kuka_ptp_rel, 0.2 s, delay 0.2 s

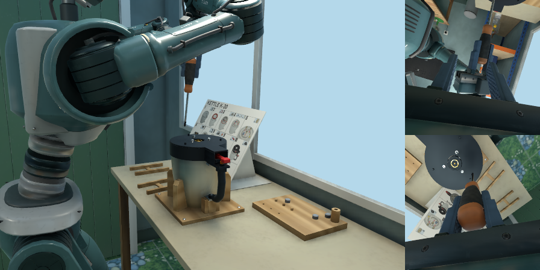R joints 109 1 -76 83 -67 104 -152, 359 77 1175, -9 4 -100, -86 49 9, 29. L joints 140 72 -123 107 -14 78 115, 350 200 1230, -18 -87 -46, 98 -16 -9, 46. Torso joints 411. Base. Camera -63 -829 1207, 45 87 -21, 89 -46 1

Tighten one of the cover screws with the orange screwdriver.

R: PTP_REL {A1 -0.32, A2 0.25, A3 -0.05, A4 1.05, A5 -1.07, A6 -0.13, A7 -2.62}
R: GRIP(0.2)
L: PTP_REL {A1 -0.03, A2 -0.06, A3 0.00, A4 -0.03, A5 0.02, A6 -0.02, A7 -0.02}
